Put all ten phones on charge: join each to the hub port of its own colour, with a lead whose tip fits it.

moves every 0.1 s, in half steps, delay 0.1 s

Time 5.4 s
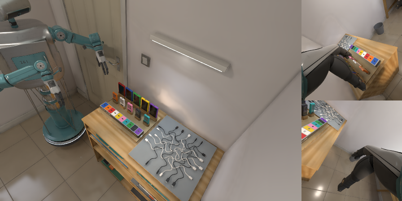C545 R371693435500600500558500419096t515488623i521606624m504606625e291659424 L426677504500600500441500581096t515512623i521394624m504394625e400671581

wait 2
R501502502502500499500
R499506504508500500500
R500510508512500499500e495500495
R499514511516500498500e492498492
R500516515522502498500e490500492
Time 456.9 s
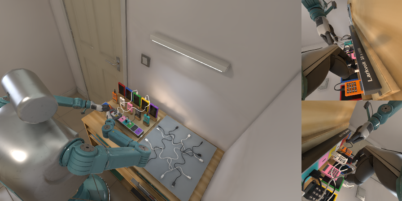C545 R464725442561523576422500563011t518529606i518566608m506543574e508696346 L437742466561547563422523558000t505461621i516441626m507455563e324696435

L491510508t517475489i506532484
L490508510t517479492i505527487
L490508510t516482494i504524489
Lt515484495i504522491
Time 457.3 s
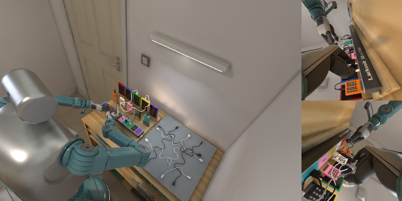C545 R464725442561523576422500563011t518529606i518566608m506543574e508696346 L436741467561547563422523558001t509463622i515440626m507455563e324695435

Lt512484495i503521492
Lt510485495i502520492
Li503519493
Lt510485495i503518493
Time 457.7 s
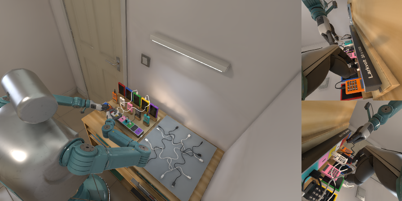C545 R464725442561523576422500563011t518529606i518566608m506543574e508696346 L436741467561547563422522558002t512465623i515440626m507455563e324695436

Lt509486496i503517494
L499510501t504493499i501508498
L500504500t499500500i499500500
L500502500t500501500i500499500
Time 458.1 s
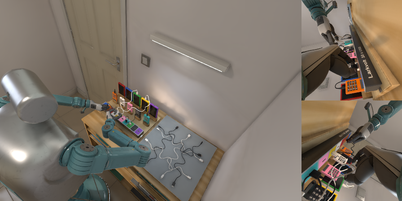C545 R464725442561523576422500563011t518529606i518566608m506543574e508696346 L436741467561548563422522558004t512466624i515439626m507455563e323695435

Lt500501499i500499499
L500494500506502506500t501502499i500499499
L501486499514504514500t501503500i500497500
L503480497520504520500t502505501i500495500m500500502
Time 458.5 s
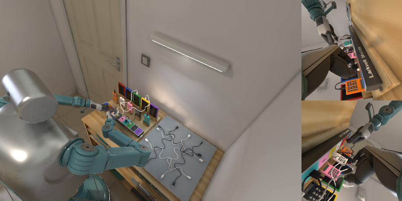C545 R464725442561523576422500563011t518529606i518566608m506543574e508696346 L435740467560548564422518559007t512468623i515437625m507455563e323694436

L504478496520504520500i500497500m500501507
L503482497515504516500t502502501m500501505
Lt501501500m500501507
Lm500500505
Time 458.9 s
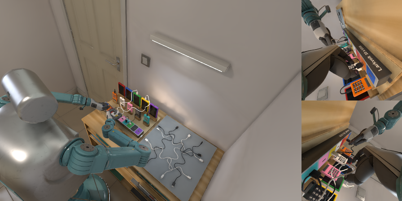C545 R464725442561523576422500563011t518529606i518566608m506543574e508696346 L436736467555547569422500563012t514472624i515434625m507456568e324692438

Lm500500505
hold
Li500501500
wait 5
L501502499
hold
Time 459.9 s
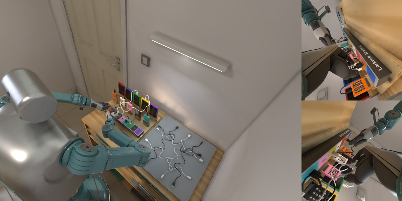C545 R464725442561523576422500563011t518529606i518566608m506543574e508696346 L436736467555547569422500563012t514472624i515434625m507456574e324691438

hold
hold
L499498501497500494500t501496500i500505500
L497498503494500491500
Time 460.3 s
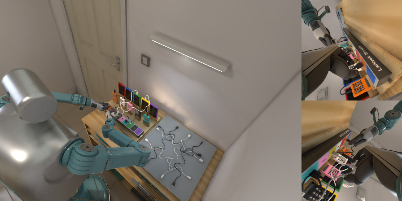C545 R464725442561523576422500563011t518529606i518566608m506543574e508696346 L436737466556547568422502563011t515471624i515435626m507456574e324692438

Li500506500
Lt500497501i500506500
L497502503497500497500t500497501i501505500
L496506504496500496500t500496500
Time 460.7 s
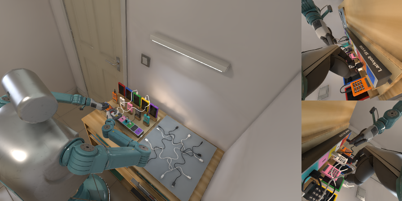C545 R464725442561523576422500563011t518529606i518566608m506543574e508696346 L436736467557547567422505563004t515468625i516442626m507456574e323691438

L494510503496500493500t500498499i500502499
L494514503494500491500t500493497i501508497m500500499
L494514503t502487495i503516494m500500497
Lt503479492i504523490
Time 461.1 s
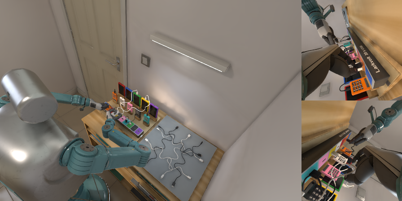C545 R464725442561523576422500563011t518529606i518566608m506543574e508696346 L435737467560545565423512563000t514464623i516443625m507456573e323691437

Lt505471486i507532482m500500497
Lt505472486i507532482m500500497
Li506531483m500500497
L497514503497498503500t504475488i506529484m500500497
